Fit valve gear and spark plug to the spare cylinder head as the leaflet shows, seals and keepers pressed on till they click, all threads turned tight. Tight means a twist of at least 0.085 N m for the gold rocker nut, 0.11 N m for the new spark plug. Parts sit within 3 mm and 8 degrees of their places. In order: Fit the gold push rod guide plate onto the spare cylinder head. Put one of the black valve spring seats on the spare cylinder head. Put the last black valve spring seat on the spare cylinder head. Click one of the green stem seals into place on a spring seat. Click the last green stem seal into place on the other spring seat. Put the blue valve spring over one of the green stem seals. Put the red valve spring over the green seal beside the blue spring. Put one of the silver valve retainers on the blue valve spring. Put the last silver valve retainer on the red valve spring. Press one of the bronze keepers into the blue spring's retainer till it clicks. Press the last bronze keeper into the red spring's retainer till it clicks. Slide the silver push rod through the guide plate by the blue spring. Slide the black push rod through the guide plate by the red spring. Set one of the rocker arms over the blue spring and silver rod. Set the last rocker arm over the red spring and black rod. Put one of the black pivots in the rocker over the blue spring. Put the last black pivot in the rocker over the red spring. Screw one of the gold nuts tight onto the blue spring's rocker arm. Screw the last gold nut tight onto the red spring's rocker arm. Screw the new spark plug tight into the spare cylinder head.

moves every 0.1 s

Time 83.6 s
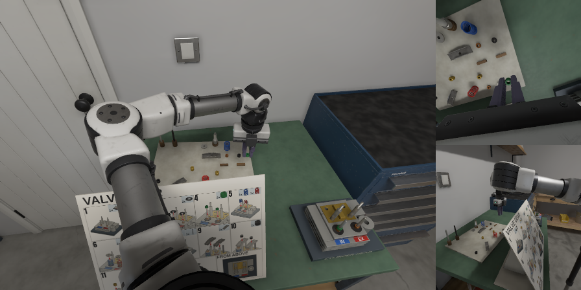C544 R527636374500600501600500493012e451564326

R541491467499497500500e516491507
R541491467500496500500e519491508
R540491467500496499500e521491508
R540491467499497499500e522492508
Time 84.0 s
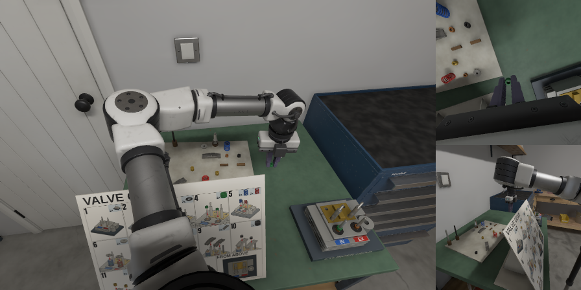C544 R544632360500600500600500499012e459559329

R540491466499497500500e526493509
R540491466500497500500e528491508
R540491467500497500500
R541491467500497499500
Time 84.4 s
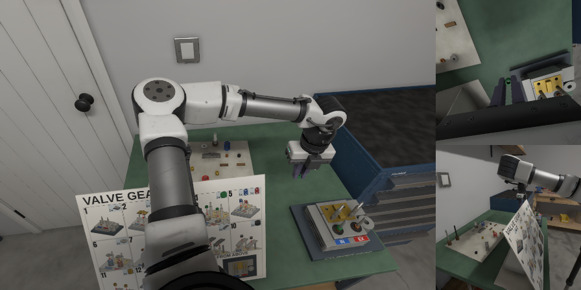C544 R561628345500600500600500504012e472556332

R541490467500497499500
R540490466500497500500e537492505
R540491466500497500500e539491503
R540491467499496500500e539494502
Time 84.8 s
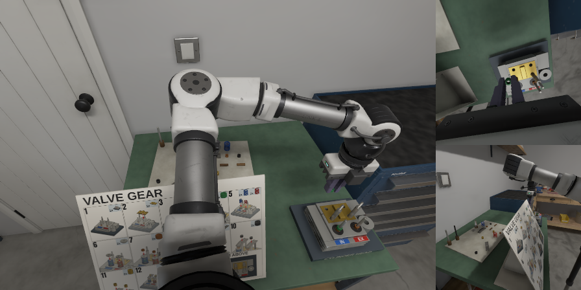C544 R579624331500600500600500508012e488553335

R540491467499496500500e541495500
R539493468500497499500e541496498
R534504471500498499500e536501498
R526515478500498499500
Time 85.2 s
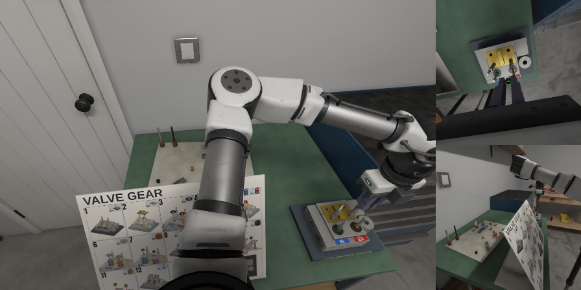C544 R594624318500600500599500513012e505552334

R514519489
R504516497
R500510500
R500505500
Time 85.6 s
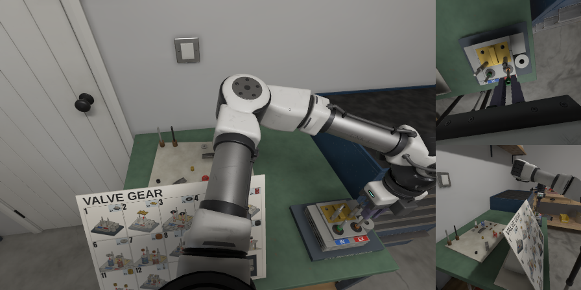C544 R597630316501600500599499514012e510555334

R500502500
hold
hold
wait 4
R500503500500500501500
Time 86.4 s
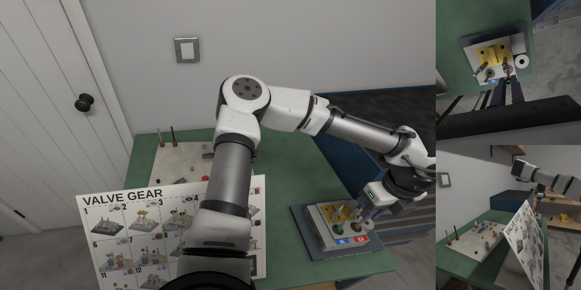C544 R596630316500600500599500514012e510556335

R500505500499500501500
R500506500
R500505500
R500504500
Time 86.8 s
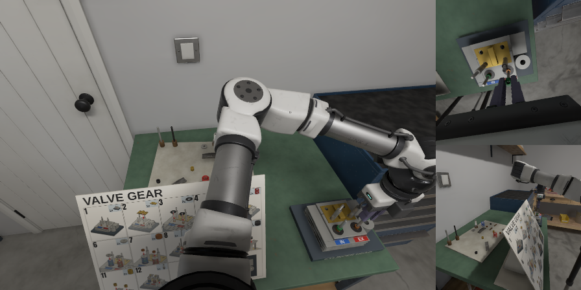C544 R596633316500600499599500514012e510557335

R500504500
hold
hold
hold
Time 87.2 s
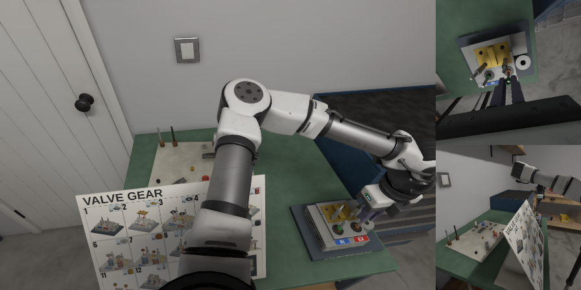C544 R596634316500600499599500514012e510558335

R500508499
R500517500e502505501
R500522500
R500523500
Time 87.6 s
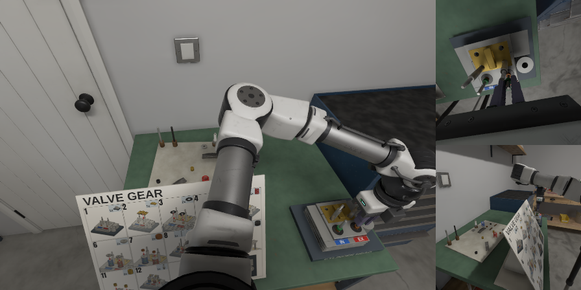C544 R596641316499600499599501514012e511560335

R500519500
R500514500
R500510500
R500512500
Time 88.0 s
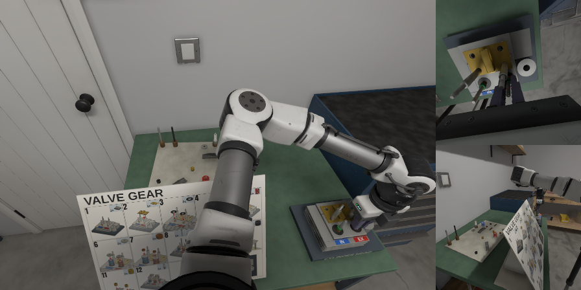C544 R597645316500600500599500514012e512564336

R500513500
hold
hold
R500508500
R500505500
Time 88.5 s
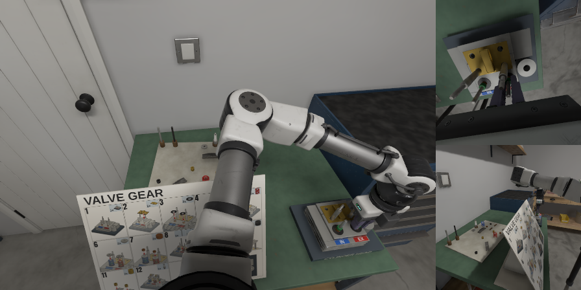C544 R597645316500600499599500514012e512564336

R500501500e501497499
R500498500
R500497500
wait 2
R500498500500500500510
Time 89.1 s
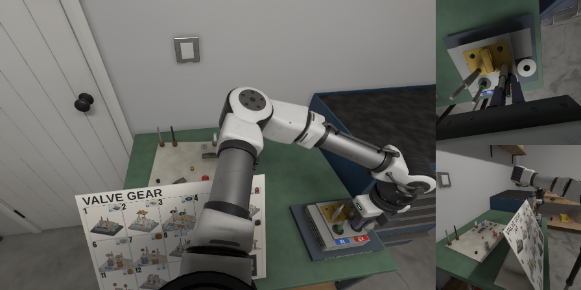C544 R596644316500600499599500514012e512562336

R500499500
hold
R500498500
R500490500
R499480500
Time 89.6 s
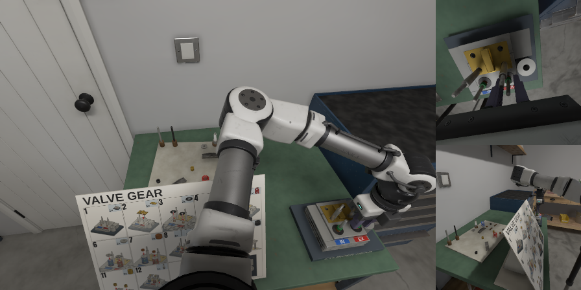C544 R597643316500600499599500514022e512562336

R500466500e495482497
R499456501500500500518e493478496
R491457509e483479497
R481466520e474483498
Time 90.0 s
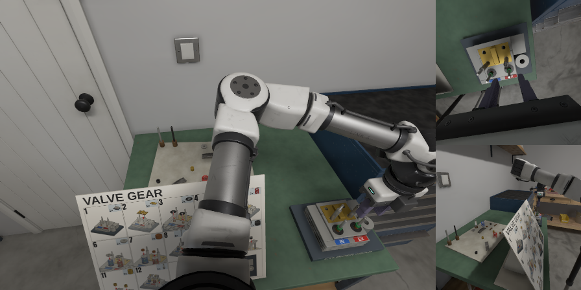C544 R596628317500600499599500513040e507554334

R471486530500500500500e466493501
R465503537e461503503
R462513540e461508502
R462514540e463508500
